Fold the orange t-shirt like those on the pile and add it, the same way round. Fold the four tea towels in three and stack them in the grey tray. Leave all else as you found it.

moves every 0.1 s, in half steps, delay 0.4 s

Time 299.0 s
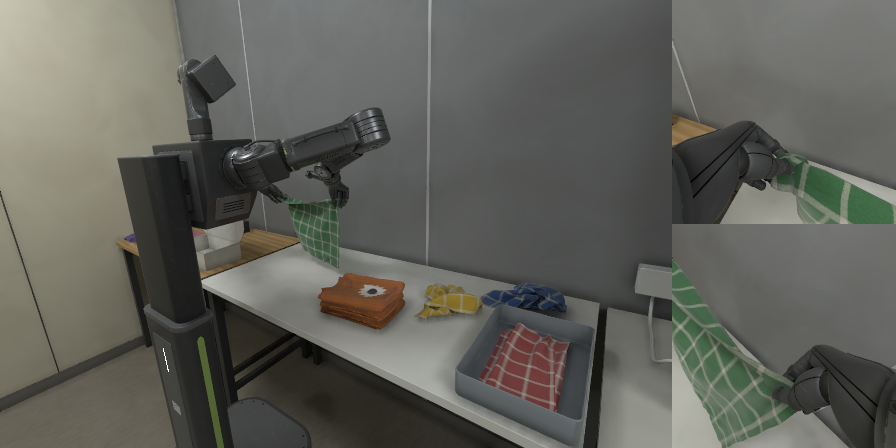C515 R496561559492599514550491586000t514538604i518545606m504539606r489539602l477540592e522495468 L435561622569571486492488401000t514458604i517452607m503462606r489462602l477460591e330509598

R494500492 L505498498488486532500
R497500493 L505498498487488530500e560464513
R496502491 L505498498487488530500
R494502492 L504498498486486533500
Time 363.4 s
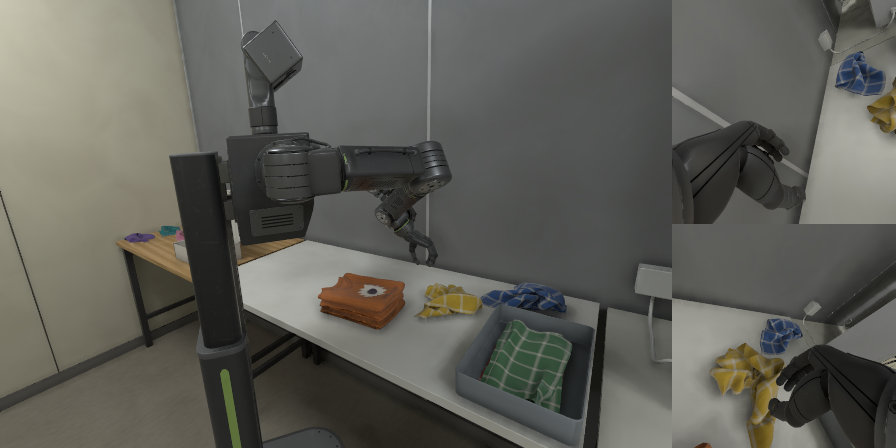C515 R564598492503600499598496481018t513526603i518556605m503557605r489559602l477561592e548517431 L564583560509600501401509491042t513488605i518434605m504433605r489434602l477432592e470510573

R493538475499518498500e493524510
R494542476500516500500e493534510
R494548476500516500500e491536510
R493548479500516500500
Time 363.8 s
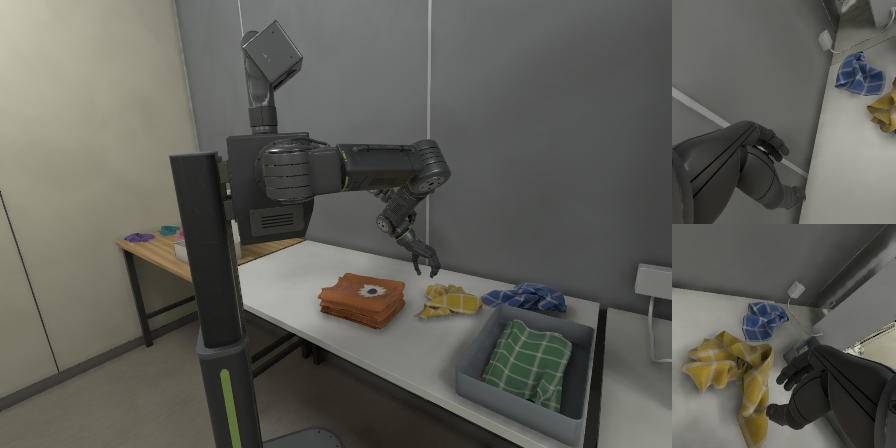C515 R564605484505600498593495462026t512520604i518558606m503559606r489559602l477561592e547517434 L564583560509600501401509491042t513488605i518434605m504433605r489434602l477432592e470510573

R494548481499516498500
R492546482499516498500
R495542483499516498500
R493538485499516498500
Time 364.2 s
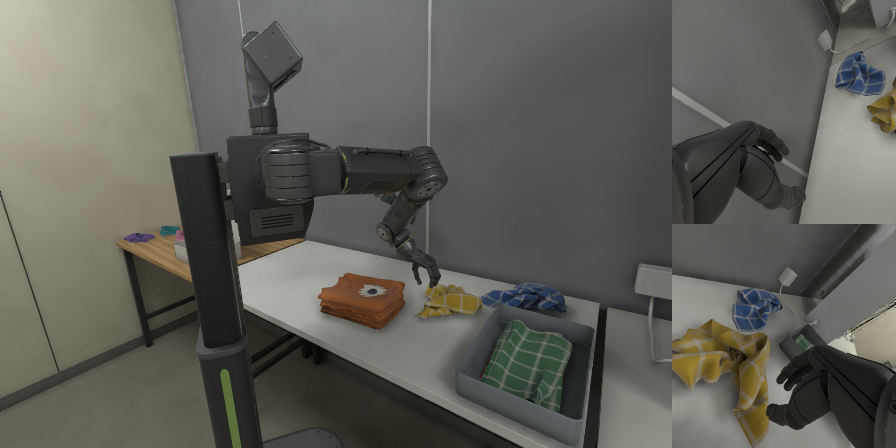C515 R563611481505600497589494455026t512520604i518559606m503559606r489559602l477561592e546521434 L564583560509600501401509491042t513488605i518434605m504433605r489434602l477432592e470510573

R494532487500514500500e488528512
R496526491500514500500e488520512
R497516493e491512510
hold
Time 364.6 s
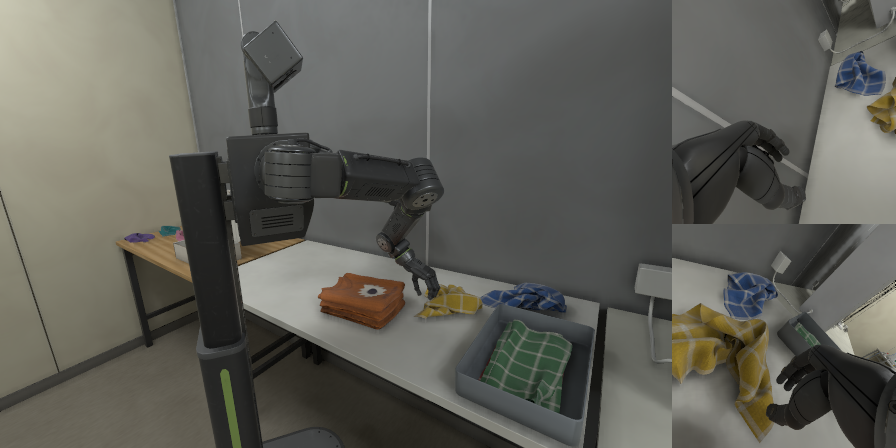C515 R562619478505600496584493446026t512520604i518559606m503559606r489559602l477561592e544529436 L564583560509600501401509491042t513488605i518434605m504433605r489434602l477432592e470510573

hold
hold
hold
hold
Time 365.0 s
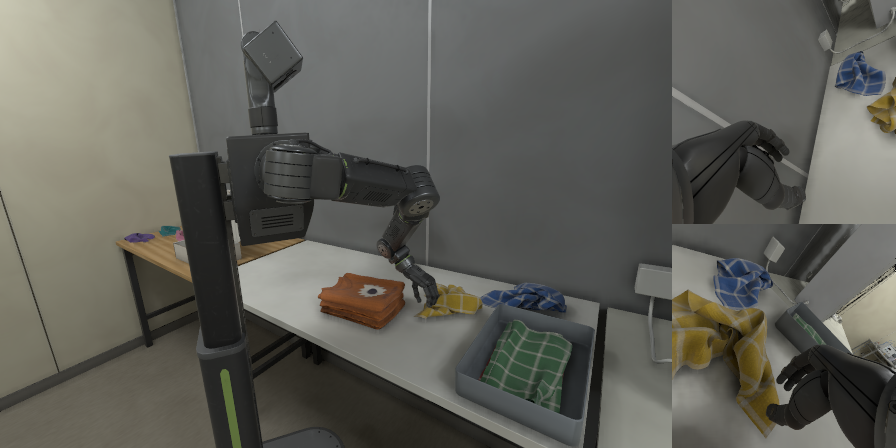C515 R562624477505600496580493441026t512520604i518559606m503559606r489559602l477561592e543531437 L564583560509600501401509491042t513488605i518434605m504433605r489434602l477432592e470510573

R499504498
R499510498
R498516496
R500522496e493528499
R500524496e492532497
R500526496e491536495
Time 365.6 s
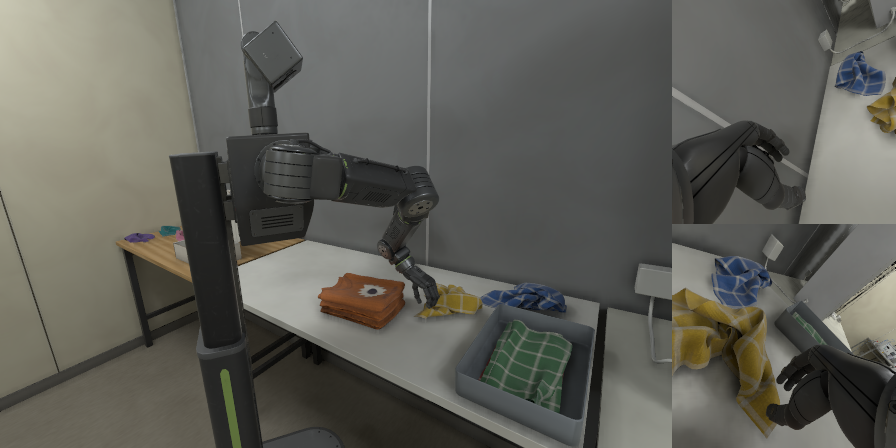C515 R562624477505600496580493440026t512520604i518559606m503559606r489559602l477561592e543531437 L564583560509600501401509491042t513488605i518434605m504433605r489434602l477432592e470510573

R499526494e491534495
R499526494e490532498
R500522496e491528495
R500518496
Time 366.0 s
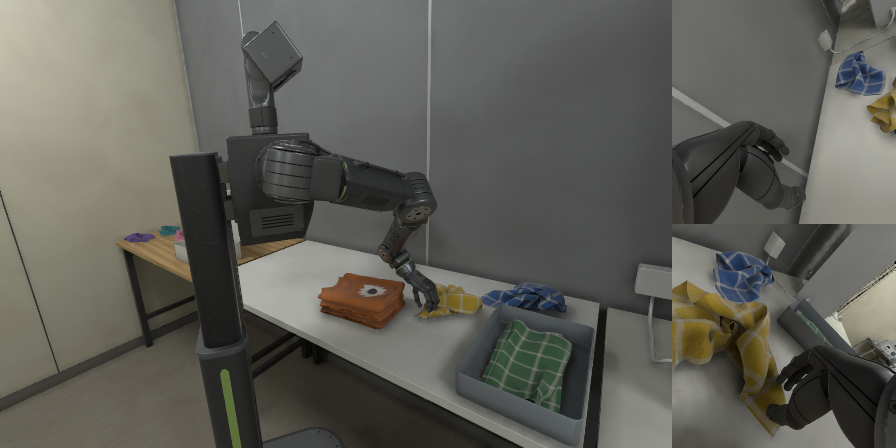C515 R562628476505600495580493440026t512520604i518559606m503559606r489559602l477561592e542534437 L564583560509600501401509491042t513488605i518434605m504433605r489434602l477432592e470510573

hold
hold
hold
Rt500503500i500496500m500496500r500497500l500497500
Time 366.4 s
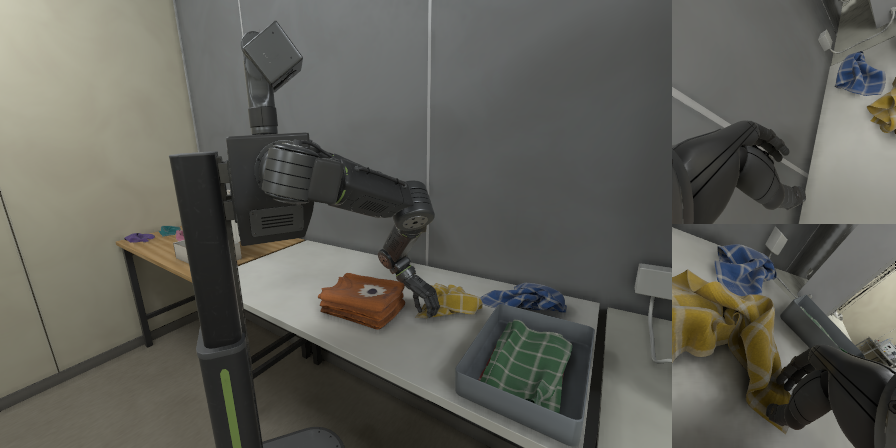C515 R562632476505600495580493440026t512520604i518559606m503559606r489559602l477561592e540540436 L564583560509600501401509491042t513488605i518434605m504433605r489434602l477432592e470510573

R499504498t500505500i500494500m500494500r500494500l500495500
Rl500495500
Rt500504500i500494499m500494499r500494500l500495500
Rt501503500i500494499m500494499r500494500l500495500
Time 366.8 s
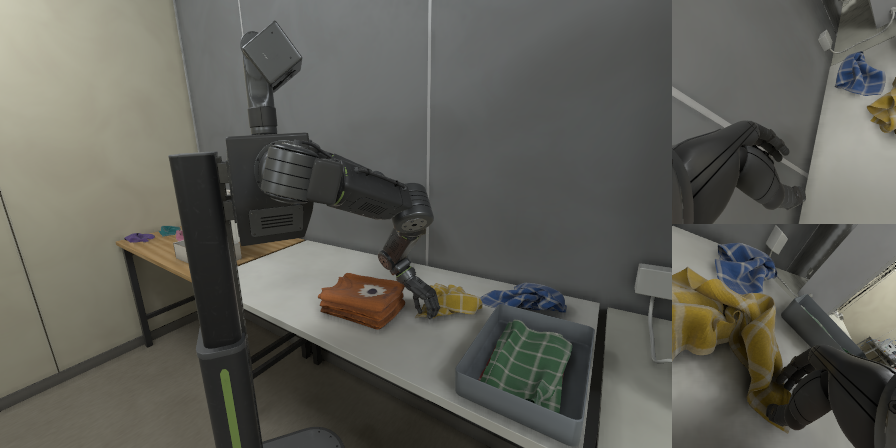C515 R562632476505600496580493440025t512520604i518558606m503558606r489558602l477560592e540540435 L564583560509600501401509491042t513488605i518434605m504433605r489434602l477432592e470510573

Rt501503500i500495500m500494500r500494500l500494500
Rt501504500i500496500m500495500r500494500l500494500
Ri500496500m500495500r500494500l500494500
Rt500504500i500495500m500494499r500494500l501494500
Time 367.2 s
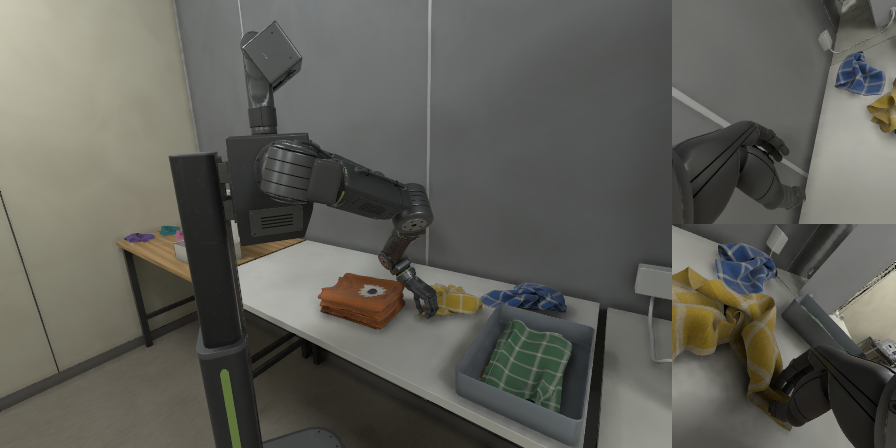C515 R562633476505600496580493440014t512525604i518551605m503551605r489552603l476555592e540540435 L564583560509600501401509491042t513488605i518434605m504433605r489434602l477432592e470510573

Rt500504500i500495500m500494500r500494499l501494500
Rt500505500i500494499m500494500r500495499l500494500
Rt500506500i500493498m500494499l500495500
Rt500505500i500496499m500498499
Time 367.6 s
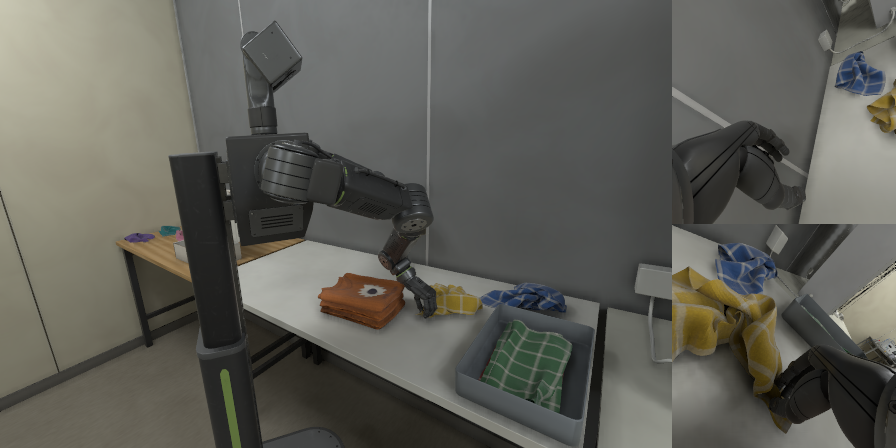C515 R562633476505600496580493440006t512528604i518547605m503546606r489544603l476547592e540541435 L564583560509600501401509491042t513488605i518434605m504433605r489434602l477432592e470510573

Rt501515495i499493497m501495497
Rt502525489i498487494m502491495
Rt504532483i497483491m502489494
Rt504531484
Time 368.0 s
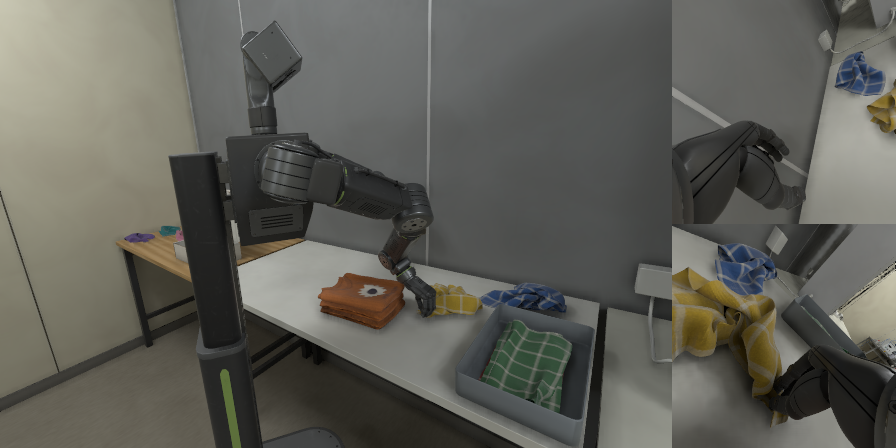C515 R562632476505600496580493440000t513529606i518542605m503541606r489539602l477540592e540540435 L564583560509600501401509491042t513488605i518434605m504433605r489434602l477432592e470510573

R495504498
Rm502490495
R494504501i497483492
R492504501
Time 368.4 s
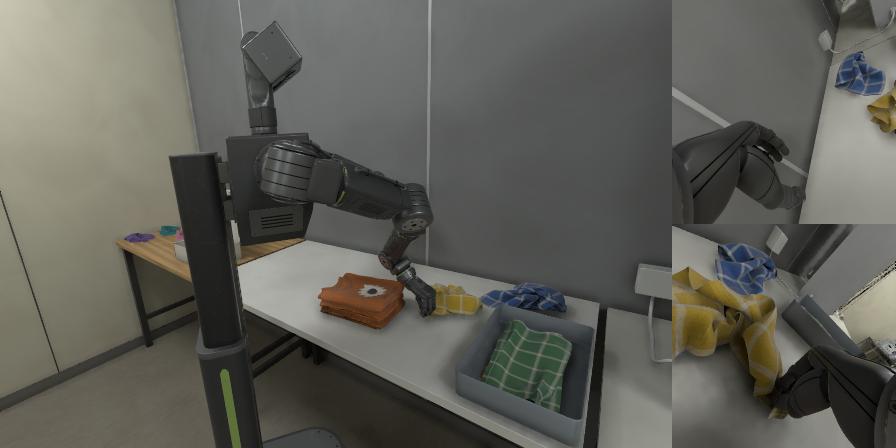C515 R562633476505600496580493440000t513532605i518542605m503540605r489539602l477540592e540541436 L564583560509600501401509491042t513488605i518434605m504433605r489434602l477432592e470510573

R490504502
Ri497483491
R492504501t503531484i497482491
R492504501
